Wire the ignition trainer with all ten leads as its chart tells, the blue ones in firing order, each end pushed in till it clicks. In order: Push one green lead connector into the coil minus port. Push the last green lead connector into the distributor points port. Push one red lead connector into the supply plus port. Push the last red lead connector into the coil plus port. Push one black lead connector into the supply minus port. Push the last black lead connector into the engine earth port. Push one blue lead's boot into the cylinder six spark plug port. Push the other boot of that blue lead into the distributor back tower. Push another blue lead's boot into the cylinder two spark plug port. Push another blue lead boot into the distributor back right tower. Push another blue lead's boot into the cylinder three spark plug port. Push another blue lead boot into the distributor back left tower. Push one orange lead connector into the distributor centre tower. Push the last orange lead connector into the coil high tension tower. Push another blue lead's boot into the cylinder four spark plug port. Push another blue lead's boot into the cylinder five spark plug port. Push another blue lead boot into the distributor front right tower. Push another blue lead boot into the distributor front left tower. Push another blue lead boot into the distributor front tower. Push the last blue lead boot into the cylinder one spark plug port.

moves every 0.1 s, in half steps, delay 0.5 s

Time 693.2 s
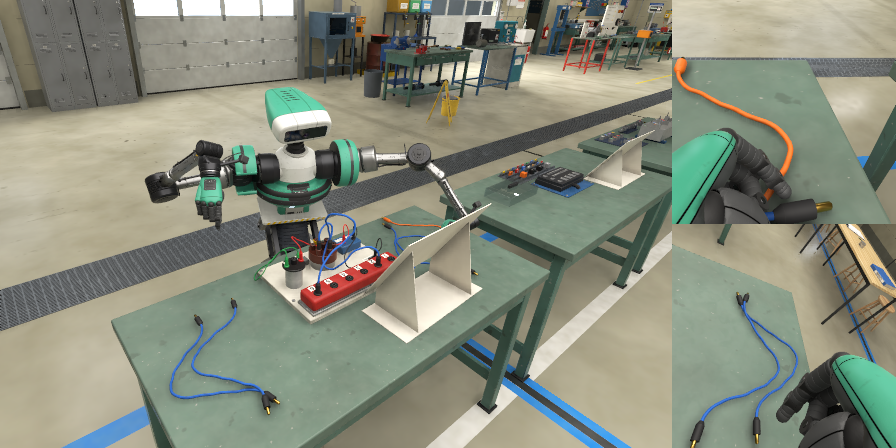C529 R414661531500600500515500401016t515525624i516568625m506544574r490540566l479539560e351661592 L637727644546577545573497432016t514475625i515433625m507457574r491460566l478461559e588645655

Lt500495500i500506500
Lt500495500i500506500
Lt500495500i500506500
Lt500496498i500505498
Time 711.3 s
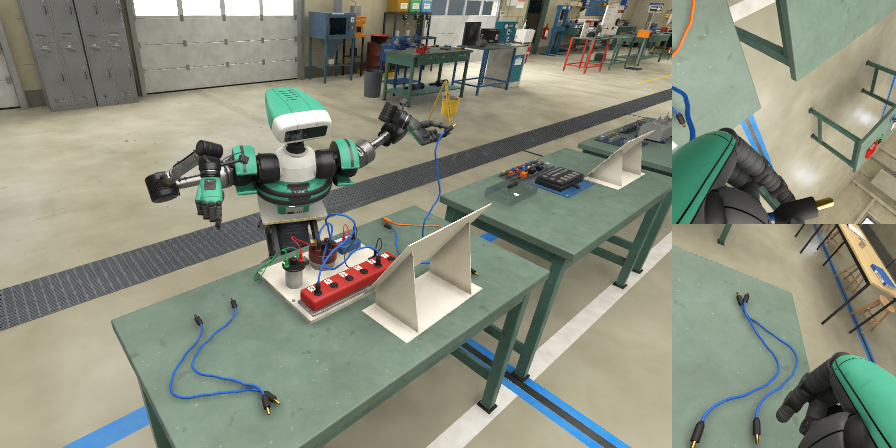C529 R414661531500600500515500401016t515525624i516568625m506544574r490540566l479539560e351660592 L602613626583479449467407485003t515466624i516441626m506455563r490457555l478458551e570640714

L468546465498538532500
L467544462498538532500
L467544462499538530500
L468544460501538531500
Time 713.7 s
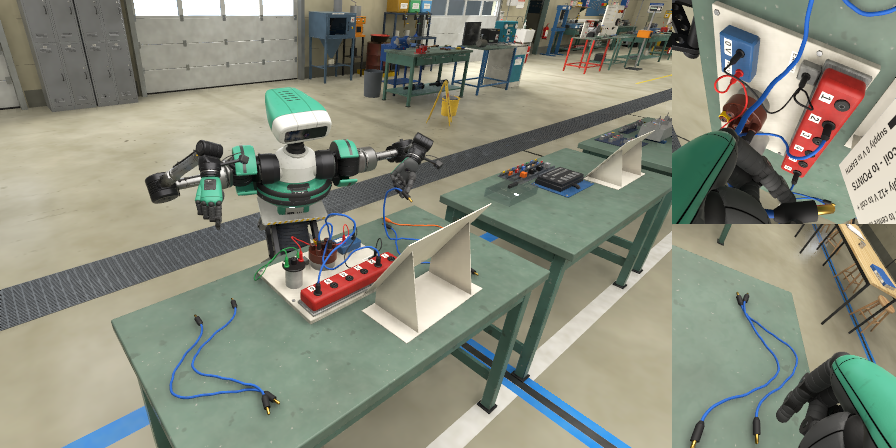C529 R414661531500600500515500401016t515525624i516568625m506544574r490540566l479539560e351661592 L564659585483525405561427470004t514467625i516441626m506455563r490457555l478458551e583656697

L455528455523466526500t504479493i503521492
L456528457522464524500t505477491i504523490
L461530457522462524500t506474490i505525489
L461532457520460523500
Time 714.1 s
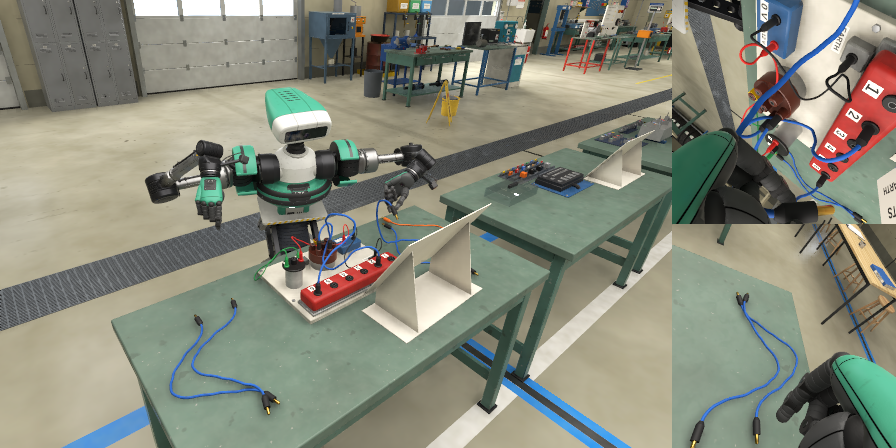C529 R414661531500600500515500401016t515525624i516568625m506544574r490540566l479539560e351661592 L553668573477535409579452462004t513467625i516441626m506455563r490457555l478458551e588657684

L461534457518458522500
L462536458516458523500
L463542461514458522500e499502455
L468546465511466519500e499502460
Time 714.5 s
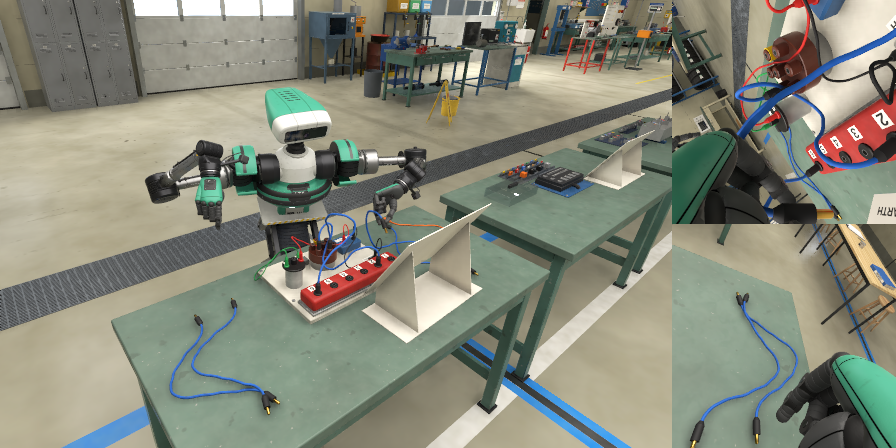C529 R414661531500600500515500401016t515525624i516568625m506544574r490540566l479539560e351661592 L545675562492547412594474477003t512466624i516442626m506455563r490457555l478458551e590658675

L474548475507476514500
L485546484503486508500
L493534492
L498520499t505479493i504520492
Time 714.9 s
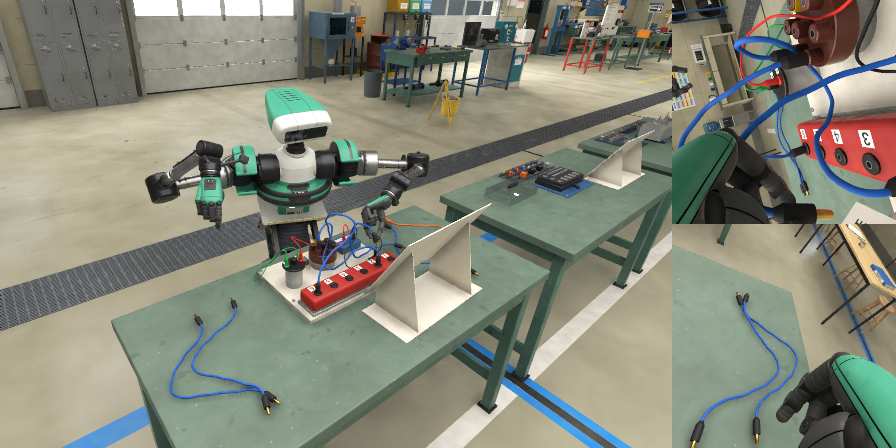C529 R414661531500600500515500401016t515525624i516568625m506544574r490540566l479539560e351661592 L537684553508560420600492504003t512466624i516442626m506455563r490457555l478458551e590660665

Lt504487496i502513495m500500499
Li501513496
L500500500
hold
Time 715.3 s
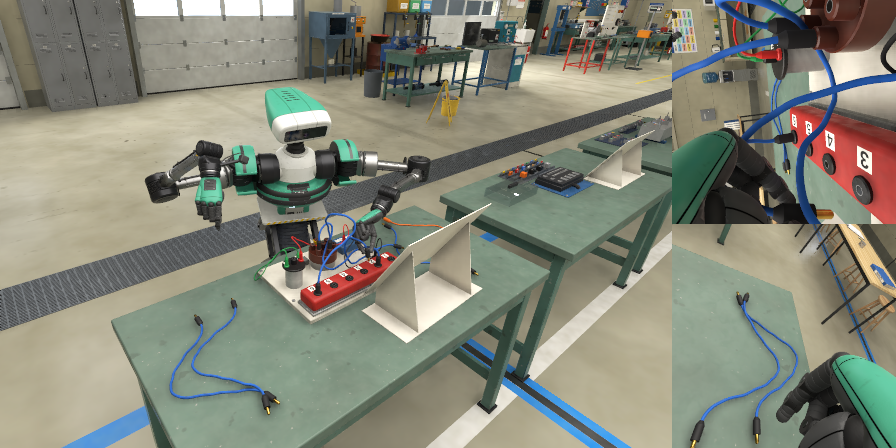C529 R414661531500600500515500401016t515525624i516568625m506544574r490540566l479539560e351661592 L533694548515565425598500519003t512466624i516442626m506455563r490457555l478458551e590662660

hold
hold
hold
hold
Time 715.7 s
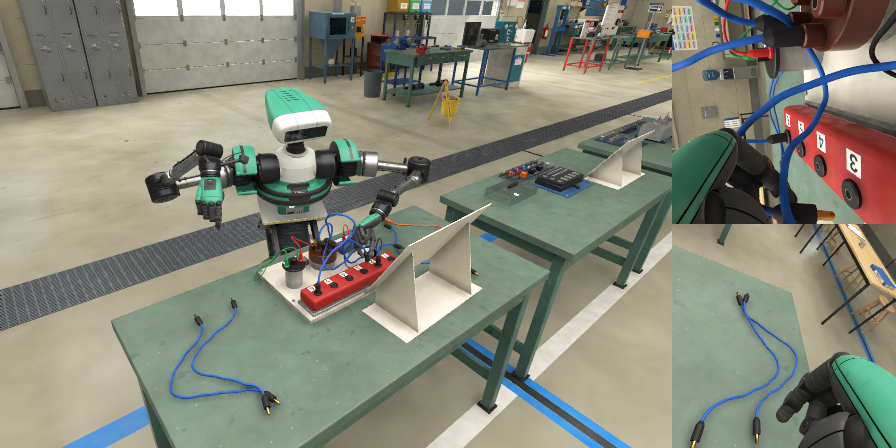C529 R414661531500600500515500401016t515525624i516568625m506544574r490540566l479539560e351661592 L532696548515564425598500519003t511466624i517442626m506455562r490457555l478458551e590662660

L500498500
hold
hold
hold
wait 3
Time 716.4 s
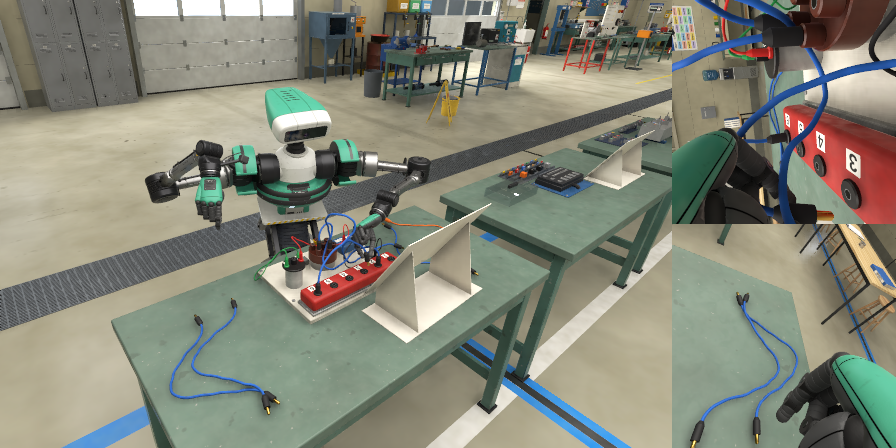C529 R414661531500600500515500401016t515525624i516568625m506544574r490540566l479539560e351661592 L532696548515564425598500519003t512466624i516441626m506455562r490457555l478458551e590662660

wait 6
L499502502500498504500
L497504501498498508500
L496506503498500510500
L496508503499500511500
L496508503499500511500t505488497i502513496m500500501
L496510503498500510500
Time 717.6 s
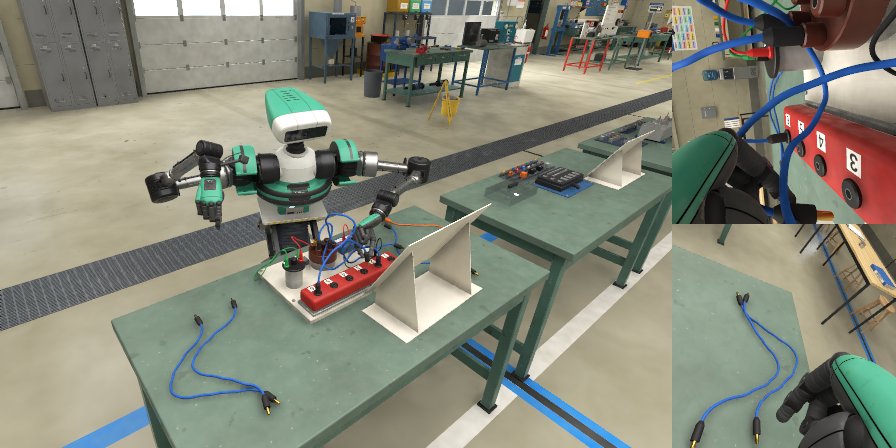C529 R414661531500600500515500401016t515525624i516568625m506544574r490540566l479539560e351661592 L532696548515564425598500519003t512466624i516441626m506455562r490457555l478458551e590662660

L497510501498500510500t504488497
L497510501498500508500t504486496i501514495
L499510502t505484495i502516494
L499510502498500504500t505482494i503518493
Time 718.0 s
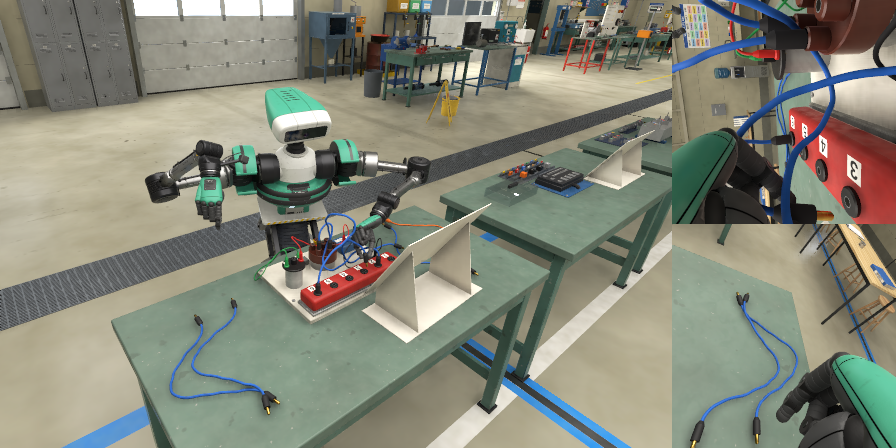C529 R414661531500600500515500401016t515525624i516568625m506544574r490540566l479539560e351661592 L532697549511564424598506520003t511466624i516441626m506455562r490457555l478458551e590663661

L500510500t506480493i504520492
L500510500t506478493i503522491
L500508500t506476491i502524489
L500508500
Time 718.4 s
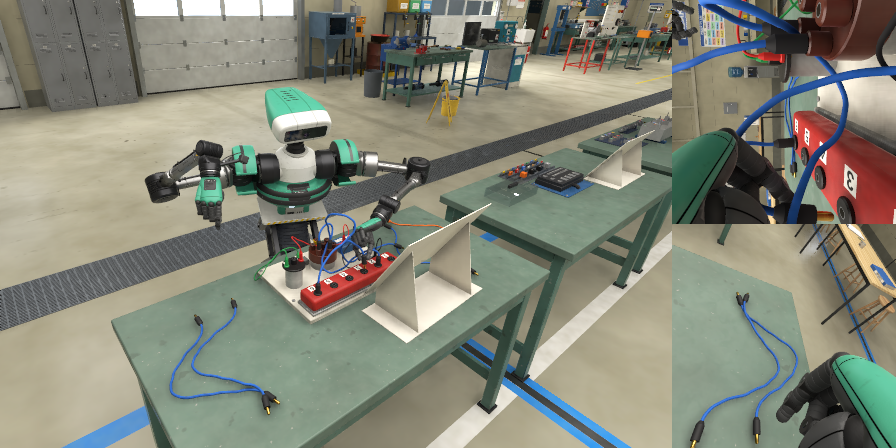C529 R414661531500600500515500401016t515525624i516568625m506544574r490540566l479539560e351661592 L531699549507564423597513520003t511466624i516441626m506455563r490457555l478458551e590664662

L501508498
L504506495i501523490
L507504494
L508504493
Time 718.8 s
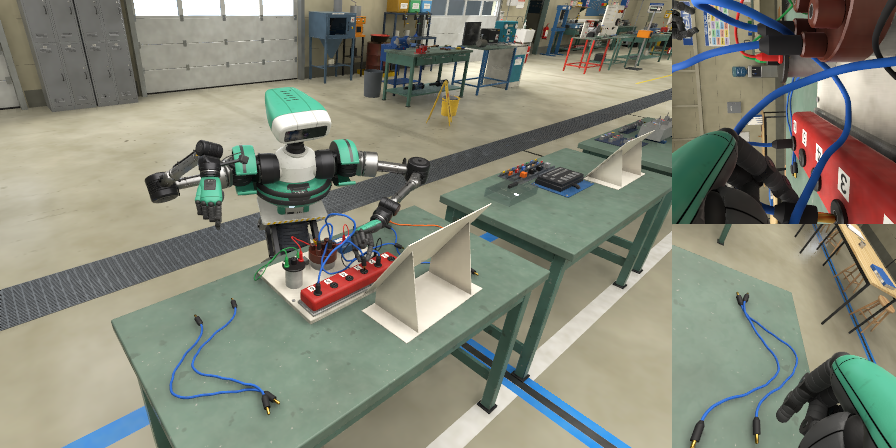C529 R414661531500600500515500401016t515525624i516568625m506544574r490540566l479539560e351661592 L530701549506563423597515520002t511465624i520442626m506455563r490457555l478458551e590664663

L508506493
L506508496
L505510498
L503500499
